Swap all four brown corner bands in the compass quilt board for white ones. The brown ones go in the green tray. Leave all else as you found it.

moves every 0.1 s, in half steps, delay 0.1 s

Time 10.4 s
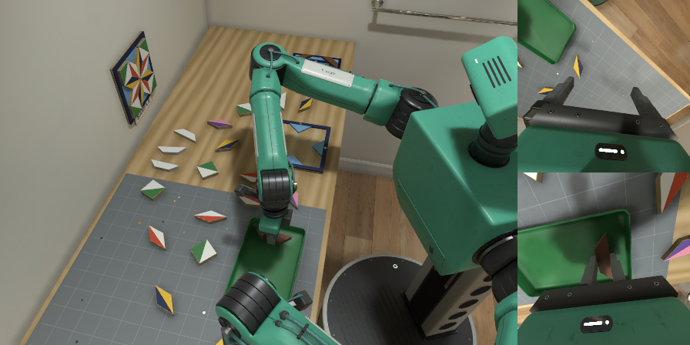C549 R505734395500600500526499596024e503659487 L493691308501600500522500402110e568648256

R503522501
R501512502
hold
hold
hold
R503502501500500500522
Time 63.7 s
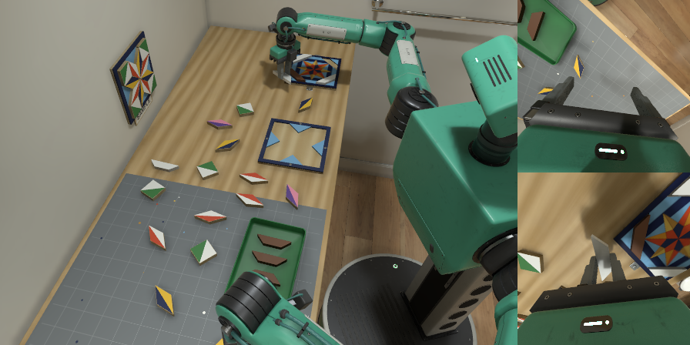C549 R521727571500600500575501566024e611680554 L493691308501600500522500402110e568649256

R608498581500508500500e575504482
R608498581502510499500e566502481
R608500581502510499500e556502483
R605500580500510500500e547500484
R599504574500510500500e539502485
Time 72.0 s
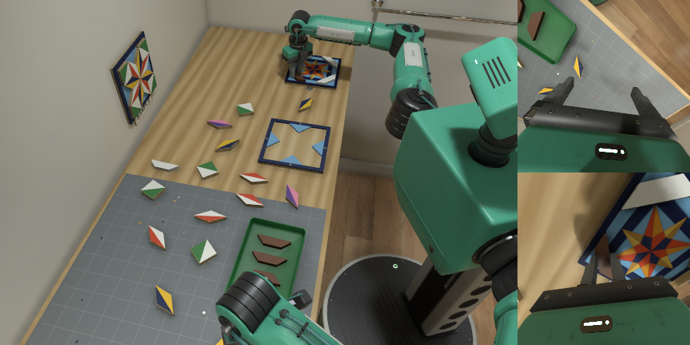C549 R530737584500600500584500554024e619682553 L492691308501600500522500402110e568649256

R493448477501488502500e498496501
R485454456500474500500e490500502
R475468435500460500500e486498503
R464482407500446500500e478498504
R458494385500438500500e468498506
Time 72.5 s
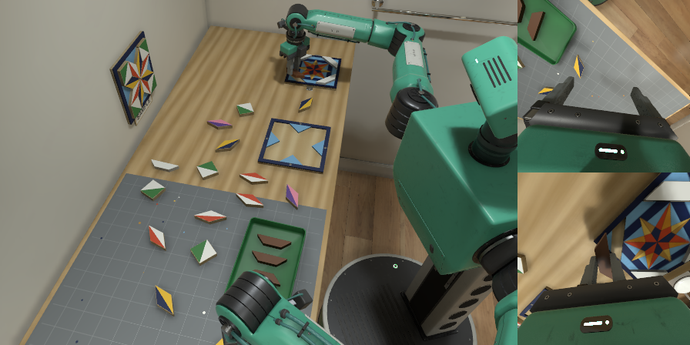C549 R526727573500600500569500572024e618681553 L493692308501600500522500402110e568649256

R454496374500434500500e460496507
R456498369500434500500e452494508
R458496366498434501500e443492507
R459498364498436501500e434496506
R459496364498436501500
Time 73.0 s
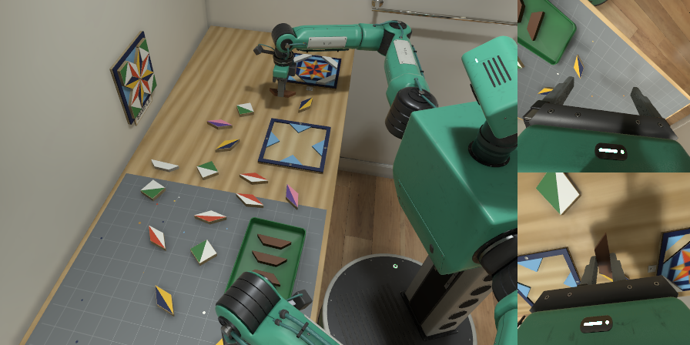C549 R514727539500600501516499599024e608680555 L492691308501600500522500402110e568649256

R462498362498434501500
R467498363500434500500
R469496362500434500500
R469496362498434501500
R471496361498434501500
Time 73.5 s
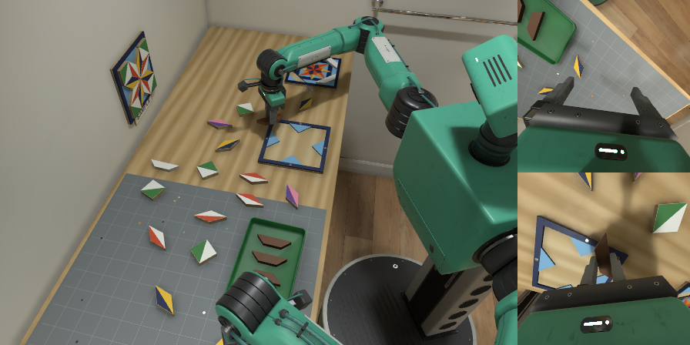C549 R504727502500600501456500590024e585676555 L492691308501600500522500402110e568648256

R475498362500436500500
R477498361500436500500
R479496360498436501500e374484445 Le498504501
R483496359498434501500e374480433
R485496360500434500500e376480423
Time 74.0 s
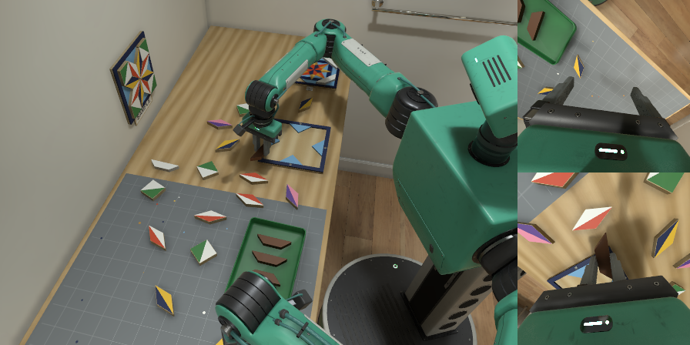C549 R497727465500600500413500549024e552673545 L492692308501600500522500402110e568648256

R487498359500434500500
R487498359498436501500
R491498358498436501500
R494496361498436501500
R496496360498434501500e415492378
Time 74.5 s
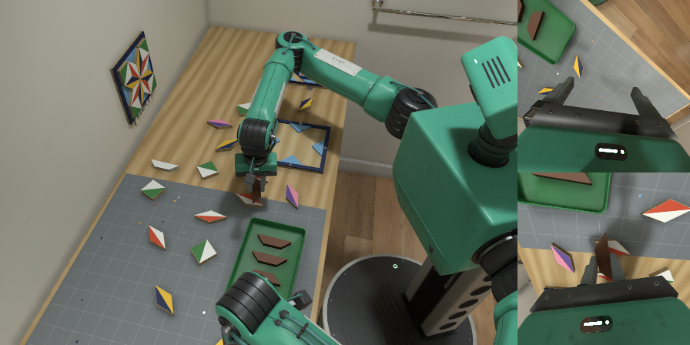C549 R494727428500600500401500490024e521669521 L492691308501600500522500402110e568649256

R498498360500434500500e424490375
R501498358501434502500e434496367
R504500359498436501500e447500368
R505500361498436501500
R506502365498436501500
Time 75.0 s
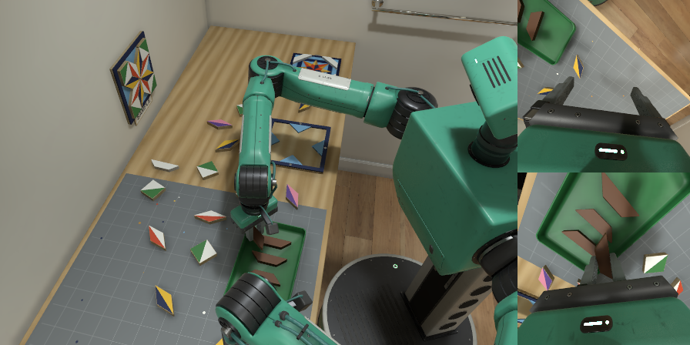C549 R494727390500600500425501434024e502668486 L492692308501600500522500402110e568649256

R508506371498436501500
R509506389498442501500
R507506412500450500500
R504504443498464501500
R504502466498478501500
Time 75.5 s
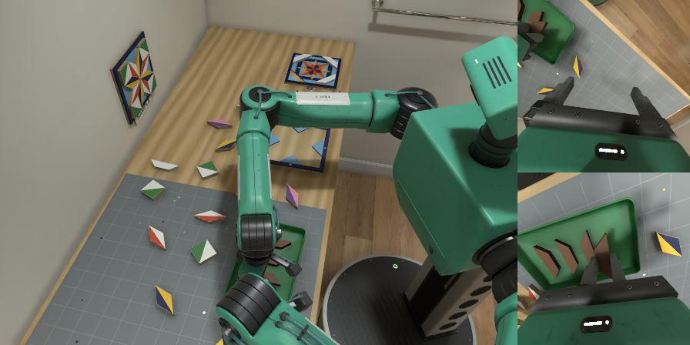C549 R496729360501600501468501405024e497669455 L493692308501600500522500402110e568648256

R501500487498490501500
hold
hold
hold
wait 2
R501498504
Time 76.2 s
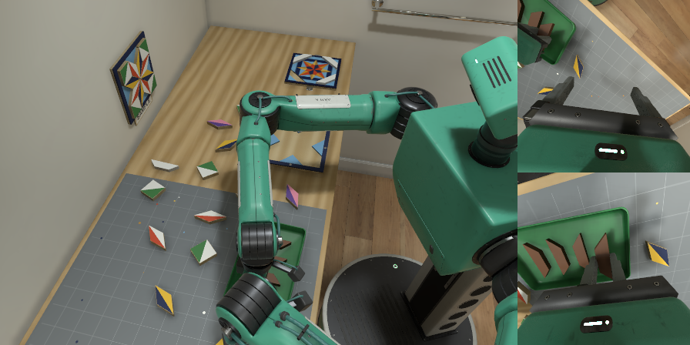C549 R496729356500600500475500403024e497670450 L493692308501600500522500402110e568648256

R502498506
hold
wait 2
R501508502
R501520504
R503532503
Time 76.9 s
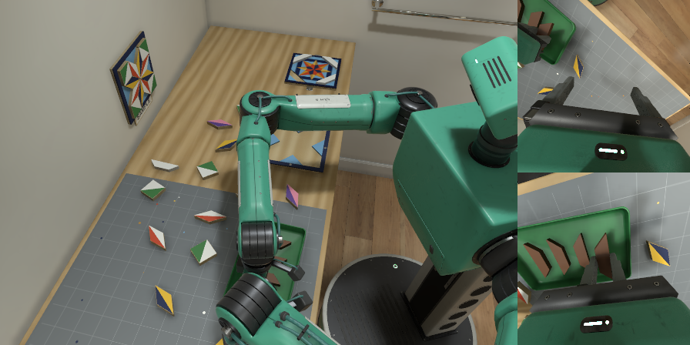C549 R496730357500600500475500403024e497670451 L493692308501600500522500402110e568648255

R503536503
R503534503
R501528504
R501518504
R501510502
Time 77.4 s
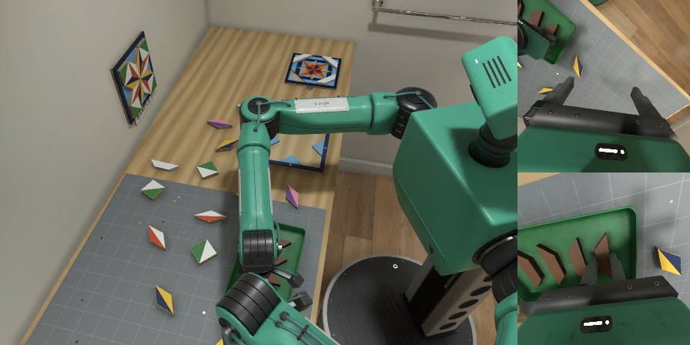C549 R496739357500600500475500403024e497675451 L493692308501600500522500402110e568648255

hold
hold
hold
R501504502501500502522
hold
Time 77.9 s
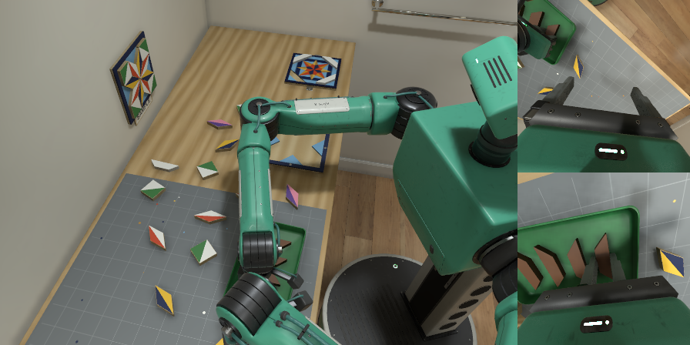C549 R496740357500600500475500403027e497676451 L493692308501600500522500402110e568649256

hold
hold
hold
R501498502
hold
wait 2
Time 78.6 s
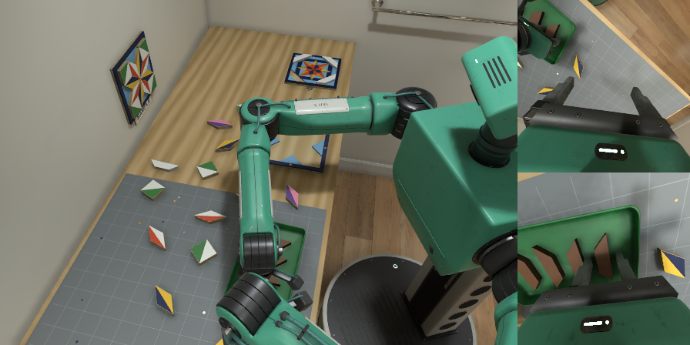C549 R496740357500600500475500403046e497676451 L493692308501600500522500402110e568648256

R503486501
R501474504
R497454510
R490444519
R478448536
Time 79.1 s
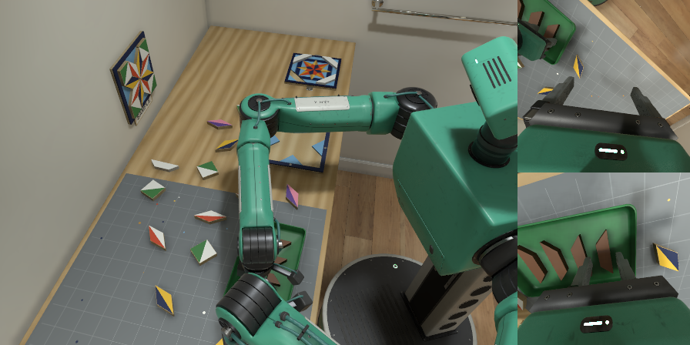C549 R495734358499600500475500403046e497673451 L493692308501600500522500402110e568648255

R464464557
R447482580499502498500
R436494595e507494585
R427500605
R425498608
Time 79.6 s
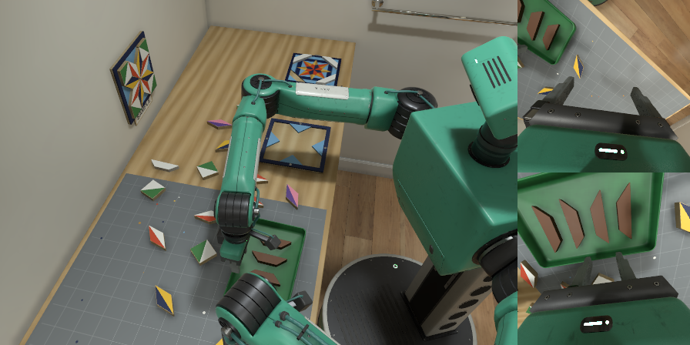C549 R482727377500600500474500403046e498669467 L492692308501600500522500402110e568649256

R426498610
R426498610
R424498608
R424498608
R425498608
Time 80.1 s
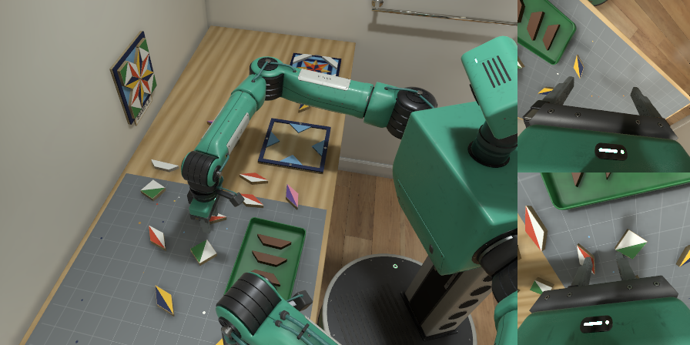C549 R461727406500600500474500403046e502670489 L493691308501600500522500402110e568649255

R426498610500502500500
R425498608
R427498607e511496524
R427500607
R425502608
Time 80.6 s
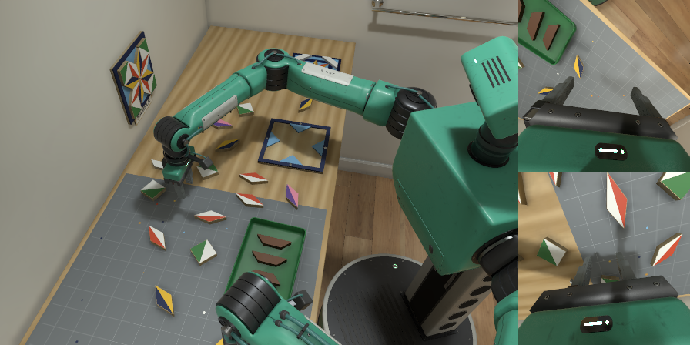C549 R441728435501600500473500404046e507671500 L493692308501600500522500402110e568649256

R429508604
R431510599501502502500
R440510585
R453510567
R468508544
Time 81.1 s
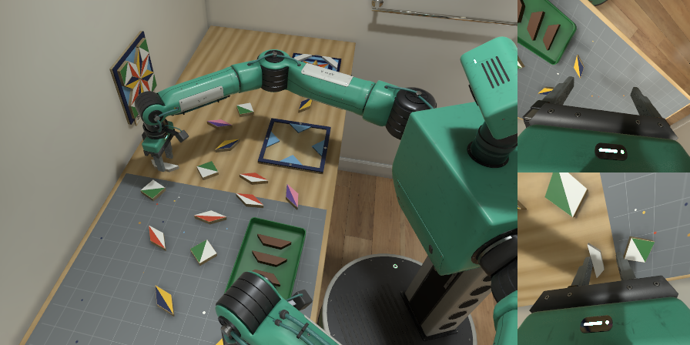C549 R422730461500600499472500404046e508672501 L492691308501600500522500402110e568649256

R482504526
R494500511
hold
hold
hold
R502496499
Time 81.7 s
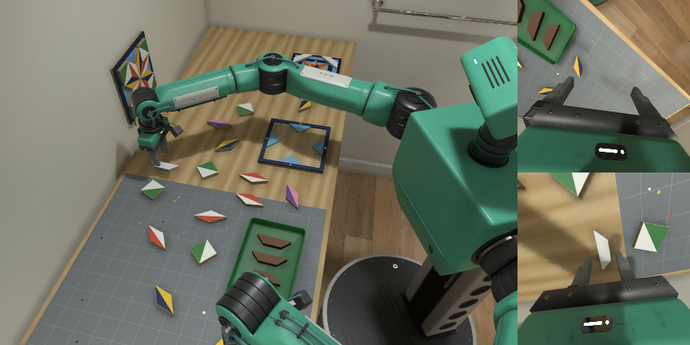C549 R418732466500600500472500404046e507673499 L493691308501600500522500402110e568649256

R502500499
R503510497
R503520497
R504528499
R504530499
R504528499
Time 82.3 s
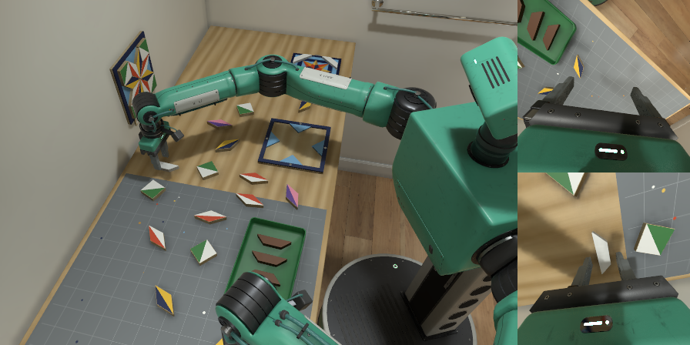C549 R418737466500600500472500404046e507675499 L492691308501600500522500402110e568649256

R504518499
R504508499
R503502501
R503500501
hold
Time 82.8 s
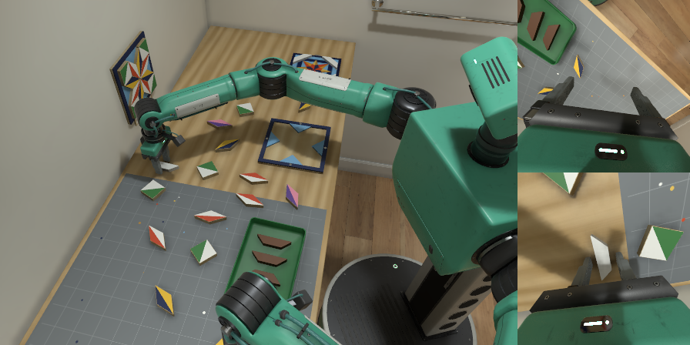C549 R419741466500600500472500404046e507677499 L493691308501600500522500402110e568649256

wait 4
R503496497
hold
R503498497
hold
hold
R502496499500500500460
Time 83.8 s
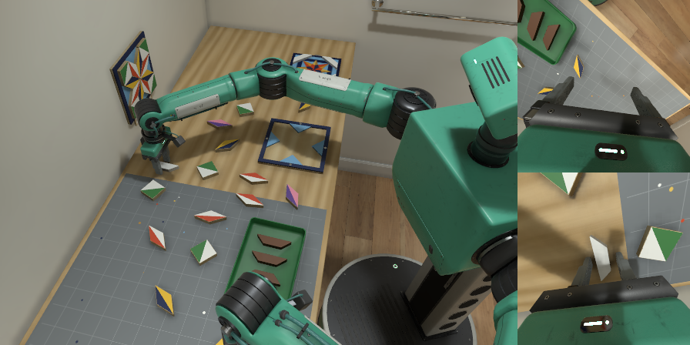C549 R419741465500600500472500404046e507678499 L493691308501600500522500402110e568649256

R504496499500500500460
R504498499500500500460
R503498501
hold
hold
hold
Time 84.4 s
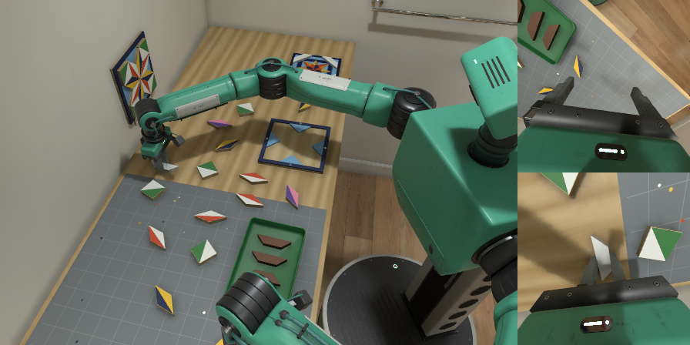C549 R419741465500600500472500404024e506678499 L493691308501600500522500402110e568649256

R504486499
R504472500
R509450507500502500500
R516436515500504500500
R534442532500508500500
R552460551500510500500
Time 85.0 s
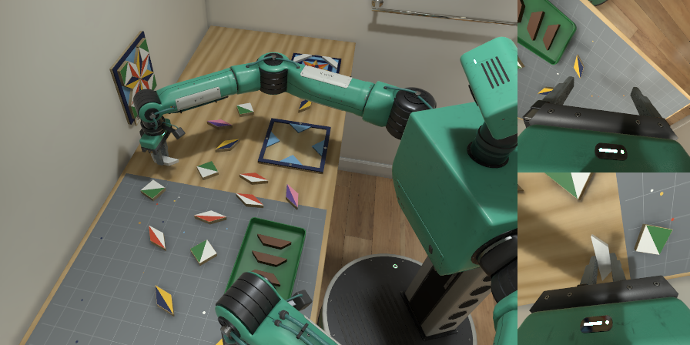C549 R420732467500600500471500404024e508674501 L492692308501600500522500402110e568649256

R571480574500514500500e554490584
R585494588500516500500e568494594
R595500597499516498500
R599500601499516498500
R599496601499518498500
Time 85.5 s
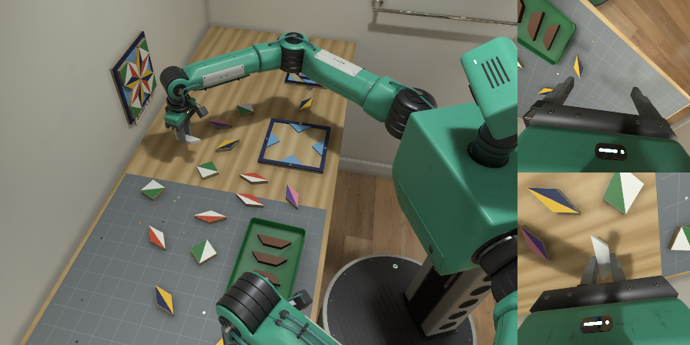C549 R439727486500600500459500409024e525671525 L493692308501600500522500402110e568649256

R599498601500518500500
R598500600500516500500
R598500600499516498500
R598498600499518498500
R598498600500518500500
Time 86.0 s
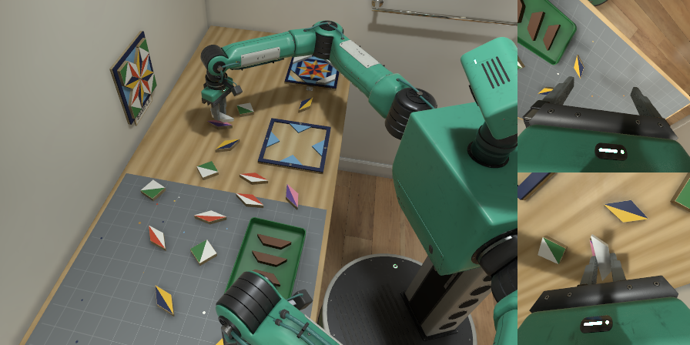C549 R464727513500600500445500416024e553674546 L493691308501600500522500402110e568649256

R598498600500516500500
R598498600499516498500
R598498600499518498500
R596500600502518499500
R598498600502516499500e598510505
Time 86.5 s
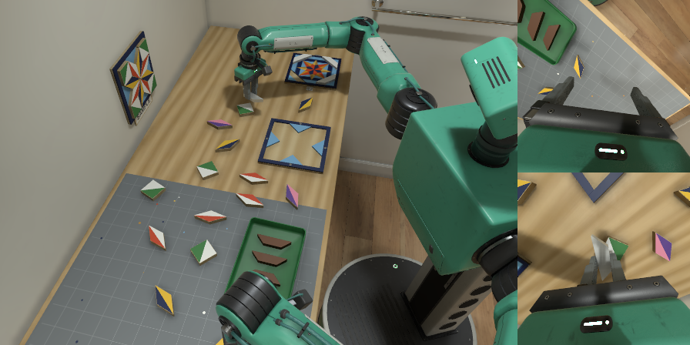C549 R490727541500600499433499426024e583676555 L493691308501600500522500402110e568649256

R597498598500516500500e591514502
R597500598500518500500e585512498
R596502600500518500500e577510494
R588504591500516500500e565510492
R579508579502514499500
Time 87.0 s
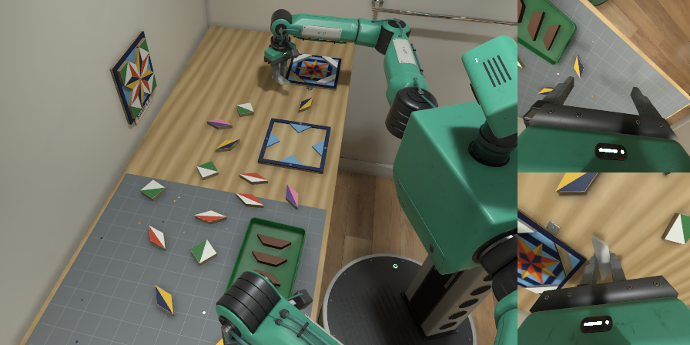C549 R516727568500600499422499438024e609679555 L493691308501600500522500402110e568649256

R562514562502512499500
R545516545502510499500
R527516526500506500500
R514514510
R505508502
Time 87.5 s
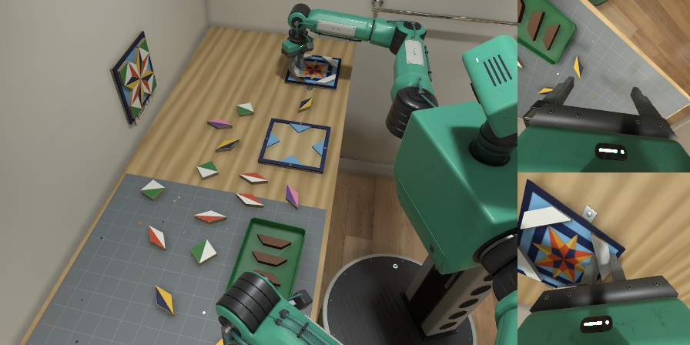C549 R530731583500600500416500446024e619679553 L493691308501600500522500402110e568649256

R502504499
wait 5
R501496497
hold
hold
hold
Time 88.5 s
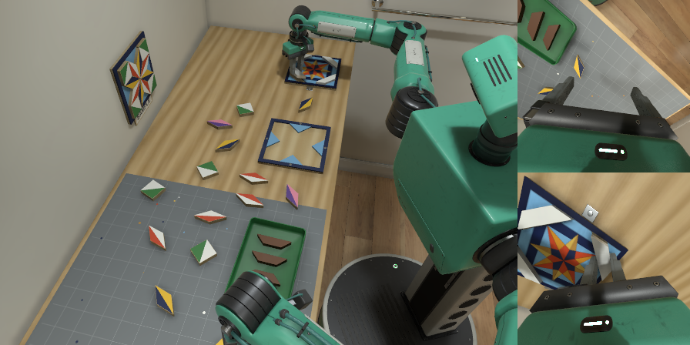C549 R530733583500600500416500446024e619679553 L492691308501600500522500402110e568649256

R502506499500502500500
R502512499e498506501
R502514499e498508501 Le499496503
R502510499
R502508499
R502508499
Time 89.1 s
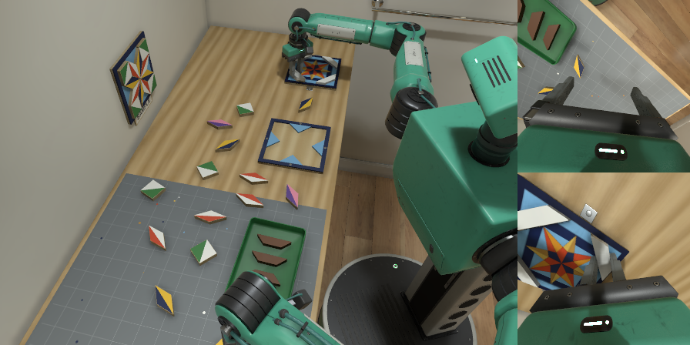C549 R530736583500600499415500447024e619680553 L492691308501600500522500402110e568648256

R502504499
R502504499
hold
hold
hold
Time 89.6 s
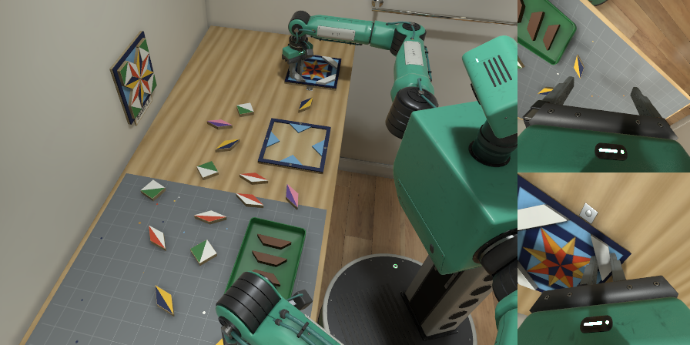C549 R531738584500600500415500447024e619680553 L492691308501600500522500402110e568648256

R501500497500500500522
hold
hold
R502496499
hold
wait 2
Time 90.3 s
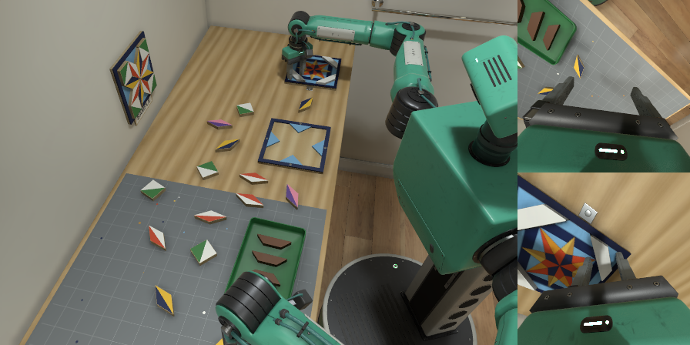C549 R530738584500600500415500447046e619680553 L493691308501600500522500402110e568648256

R502488499
R503474497
R507454491e502502499
R511434483
R518414469
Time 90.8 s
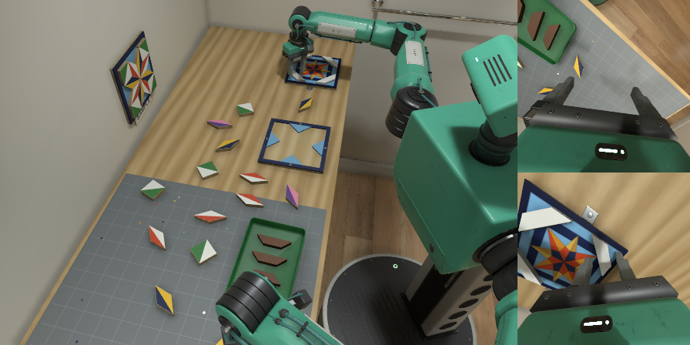C549 R531731583500600500415500447046e620680553 L492691308501600500522500402110e568648256

R528402455
R532406445e533454492 Le499500503
R532422443500500500500e534428489
R524444457e530436489
R515466473e512462493
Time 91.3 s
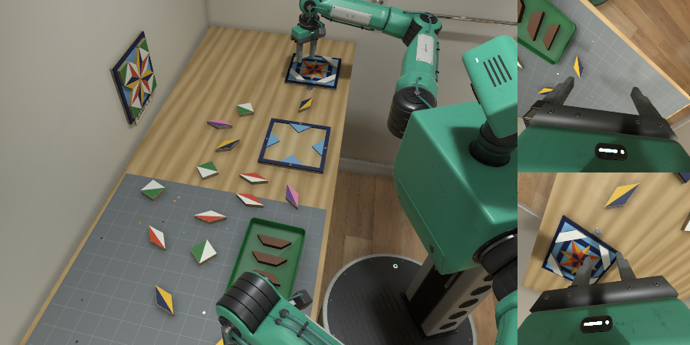C549 R538709570500600500415500447046e627671551 L493691308501600500522500402110e568648256

R508484486
hold
hold
hold
hold
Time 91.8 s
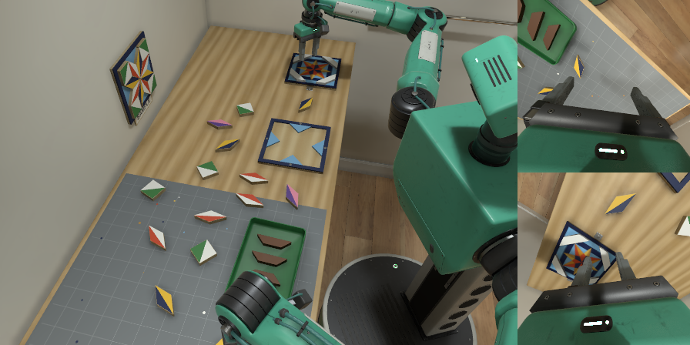C549 R539706568500600500415500447046e630666550 L492691308501600500522500402110e568648256

hold
hold
R502498499
hold
hold
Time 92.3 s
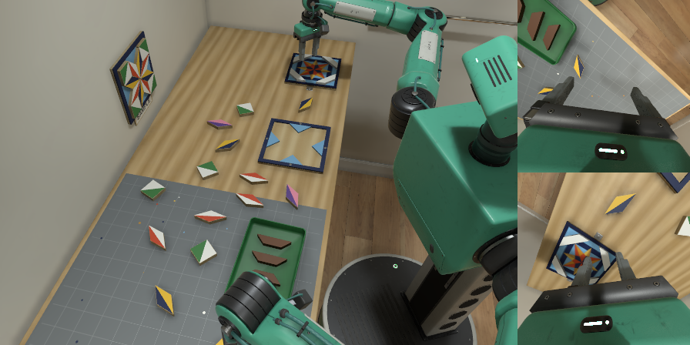C549 R539706568500600500415500447046e630666550 L492691308501600500522500402110e568648256

done
